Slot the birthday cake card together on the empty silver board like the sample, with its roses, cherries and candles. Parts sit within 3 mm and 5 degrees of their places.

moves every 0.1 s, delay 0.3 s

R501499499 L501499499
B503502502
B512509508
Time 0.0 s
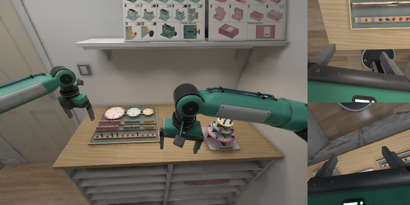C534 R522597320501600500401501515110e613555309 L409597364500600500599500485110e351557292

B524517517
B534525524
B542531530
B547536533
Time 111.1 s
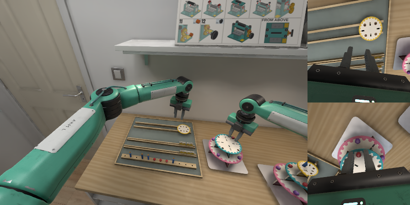C534 R603625354500600500559500419024e648566273 L536618388500600500589500455030e455560341

R440484487500500499506 L477502529500486500500
R434493485 L482509522501490500500
R433500484e478501531 L490509512501494500500
R433504484500500501500e474501533 L495504504
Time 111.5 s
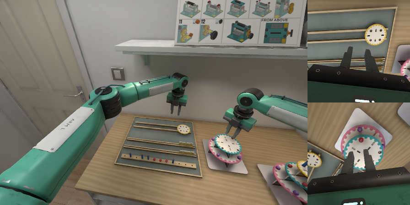C534 R593616353500600500559500419024e646562276 L530615396500600500594500466030e454559341

R433506484e471502534
R433509484e465505536
R434512485e461508536
R434515485e460510534
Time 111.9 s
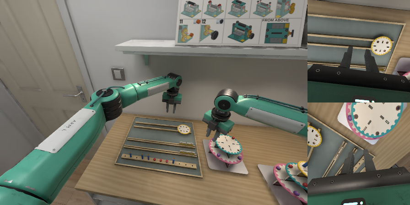C534 R565615346501600500559500419024e637562288 L526618403500600500597500476030e455561341

R438519486e458514531
R441525486e457516528
R452528489499500501500
R469528493
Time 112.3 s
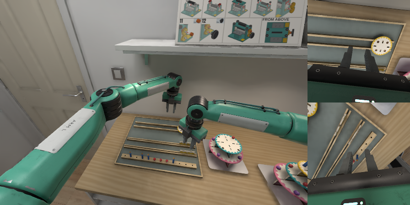C534 R537620340501600500559500419030e622564303 L526618403500600500597500476030e455561341

R486521496
R496510497
hold
hold
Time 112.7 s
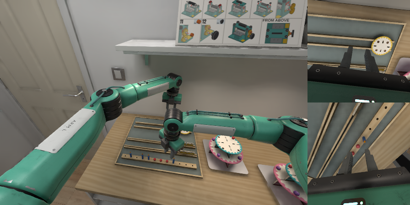C534 R517632336500600500559499419030e607572312 L526618403500600500597500476030e456561341

hold
hold
hold
R501499500
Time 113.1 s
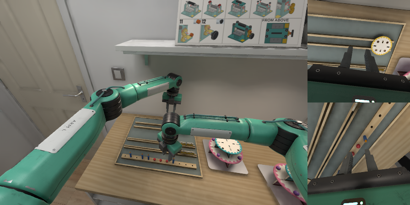C534 R516635336500600500559500419030e605573313 L526618403500600500597500476030e455561341

hold
hold
hold
R499507499501499499500
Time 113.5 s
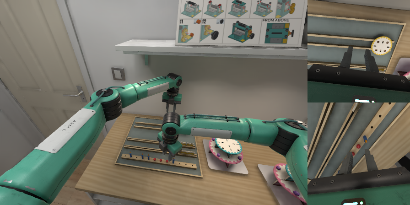C534 R516635336500600500559500419030e606573313 L526618403500600500597500476030e455561341

R499515499
R499521499
R499522499
R499518499
R500513499
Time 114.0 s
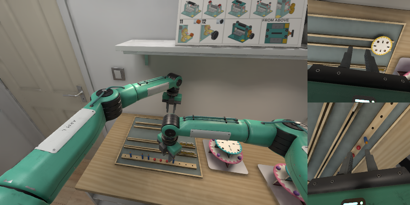C534 R516638336501600500560500420030e605575313 L526618403500600500597500476030e455561341

R500506499
R500502499
hold
R499499499500500500479
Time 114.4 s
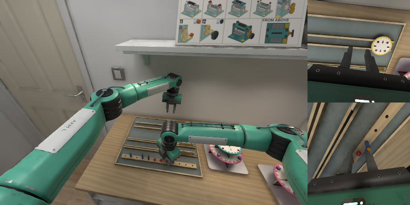C534 R516646336501600500560500420030e605580312 L526618403500600500597500476030e455561341

hold
hold
hold
hold
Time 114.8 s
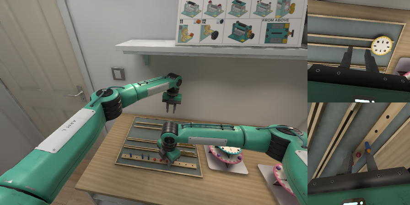C534 R516647336501600500560500420022e605580312 L526618403500600500597500476030e455561341

R500499499500500500496
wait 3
R500489499
R502476499
R510462500e509476499
R519454500
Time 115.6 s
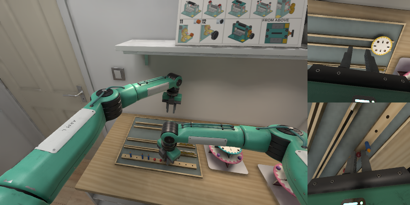C534 R516646336501600500560500420012e605580312 L526618403500600500597500476030e455561341

R532454499
R543459499
R551466500
R554472500
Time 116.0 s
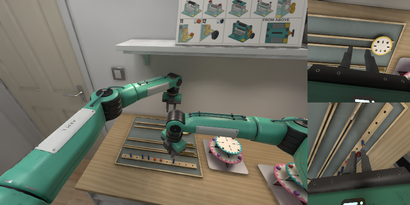C534 R522630336500600501560500420012e609571311 L526618402500600500597500476030e455561341

R556479500
R558483501e537491463
R560487500e534493462
R560491500e531496461
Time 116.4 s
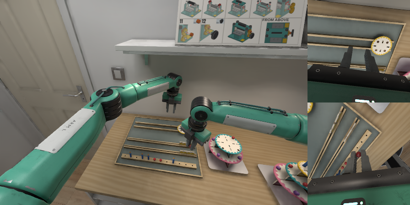C534 R544616336500600500560500420012e626563299 L526618403500600500597500476030e455561341

R560495500e528501461
R560498501e525502461
R559502501e521503464
R555508500e517505468
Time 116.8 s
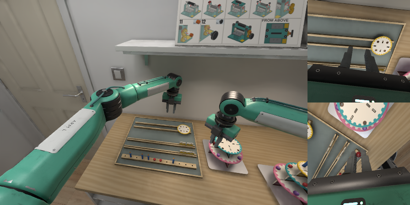C534 R570612337500600500560500420012e642561282 L526618403500600500597500476030e455561341

R543514500e512505476
R527518500
R512514500
R502509499
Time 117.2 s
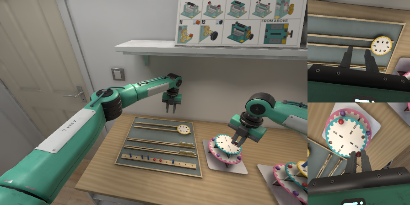C534 R595614337500600500560500420012e652562266 L526619403500600500597501476030e455562341

R499505499
R499502499500501500500
R499500499
hold
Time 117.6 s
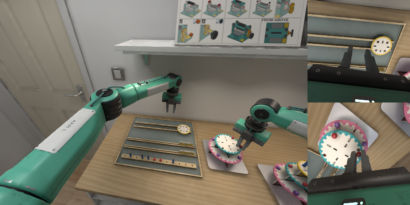C534 R601620337501600500560499420012e654564261 L526618403500600500597500476030e455561341

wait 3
R498499499
hold
R498499499
hold
hold
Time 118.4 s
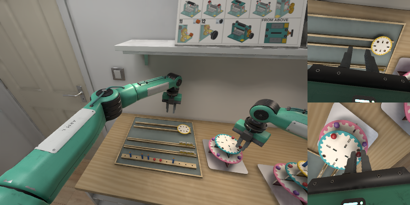C534 R600620337500600500559499419012e654564261 L526618403500600500597500476030e455561341

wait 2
R499501499
R499503499
R499503499
R499502499
R499502499
